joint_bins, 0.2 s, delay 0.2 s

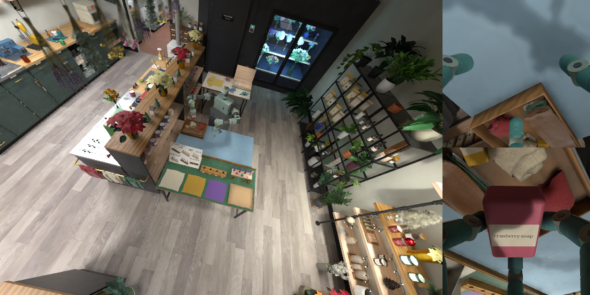R joints 93 42 -71 93 -123 122 59, 531 -198 236, 6 23 -97, -69 72 13, 53, tips 0 -37 146, 29 15 146, -29 16 146. L joints 116 35 -110 82 -103 108 31, 556 230 240, 0 0 -100, 93 37 0, 99, tips 0 58 147, 50 -29 147, -50 -29 146. Torso joints 317. Base. Camera 1789 834 1896, -54 -20 -82, -56 81 18

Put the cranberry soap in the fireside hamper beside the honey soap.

121 127 124 118 128 119 113 68 128 128 128 128 128 128 128 128 128 128 128 128 128 128 128 128 178 128 128 128 128 128 128 128 128 128 128 128 128 128
